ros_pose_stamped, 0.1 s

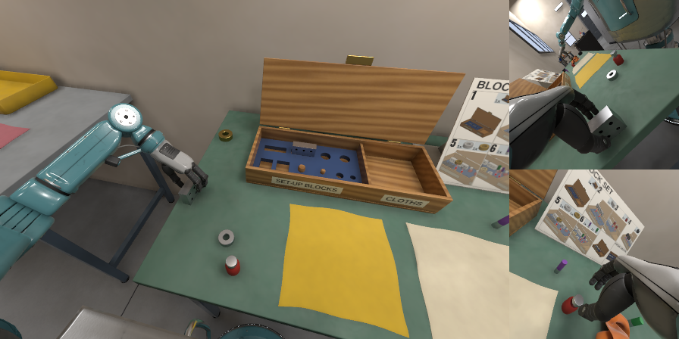R 429 -605 100, 8 -4 -100, 90 -43 9, 42, tips 15 19 125, 21 75 126, 4 75 125. L 448 270 44, -1 -12 -99, 8 99 -12, 46, tips 15 -16 125, 21 -77 125, 4 -77 125. Base. Head 12 48. Camera 148 17 495, 66 14 -74, 21 -98 0
right_pose: {position: {x: 0.4291, y: -0.6045, z: 0.0998}, orientation: {x: 0.844, y: 0.535, z: 0.024, w: 0.037}}
right_gripper: {position: 0.0416}
right_thumb: {thumb_x: 0.0146, thumb_y: 0.0186, thumb_z: 0.1249}
right_index: {index_x: 0.0210, index_y: 0.0750, index_z: 0.1256}
right_middle: {middle_x: 0.0044, middle_y: 0.0754, middle_z: 0.1253}
left_pose: {position: {x: 0.4484, y: 0.2696, z: 0.0439}, orientation: {x: -0.039, y: -0.997, z: 0.061, w: 0.002}}
left_gripper: {position: 0.0459}
left_thumb: {thumb_x: 0.0149, thumb_y: -0.0163, thumb_z: 0.1247}
left_index: {index_x: 0.0211, index_y: -0.0770, index_z: 0.1250}
left_middle: {middle_x: 0.0042, middle_y: -0.0774, middle_z: 0.1255}
base: {forward: 0.0000, left: 0.0000, turn_left: 0.000}
head: {pan: 0.211, tilt: 0.836}

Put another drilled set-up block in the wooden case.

right_pose: {position: {x: 0.4291, y: -0.6045, z: 0.0997}, orientation: {x: 0.844, y: 0.535, z: 0.024, w: 0.037}}
right_thumb: {thumb_x: 0.0148, thumb_y: 0.0186, thumb_z: 0.1249}
right_index: {index_x: 0.0210, index_y: 0.0752, index_z: 0.1256}
right_middle: {middle_x: 0.0045, middle_y: 0.0755, middle_z: 0.1253}
left_pose: {position: {x: 0.4484, y: 0.2696, z: 0.0429}, orientation: {x: -0.039, y: -0.997, z: 0.061, w: 0.001}}
left_gripper: {position: 0.0458}
left_thumb: {thumb_x: 0.0151, thumb_y: -0.0163, thumb_z: 0.1247}
left_index: {index_x: 0.0211, index_y: -0.0771, index_z: 0.1250}
left_middle: {middle_x: 0.0043, middle_y: -0.0780, middle_z: 0.1251}
base: {forward: 0.0000, left: -0.0001, turn_left: 0.000}
